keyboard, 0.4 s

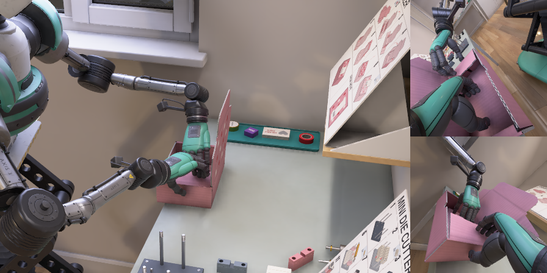R -26 837 1275, 38 86 34, 51 -50 70, 47, tips 15 15 124, 21 78 126, 4 77 125, -12 78 122, -28 80 109. L -11 886 1403, 16 99 -4, 17 1 99, 62, tips 14 -8 124, 20 -84 125, 4 -87 125, -12 -87 122, -27 -88 110. Base. Camera 1704, 1 48 88, 100 -2 0

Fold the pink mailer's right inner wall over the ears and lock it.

R> d2 f10 w4 k18 q18 l8 thumb 0 4 0 L> z2
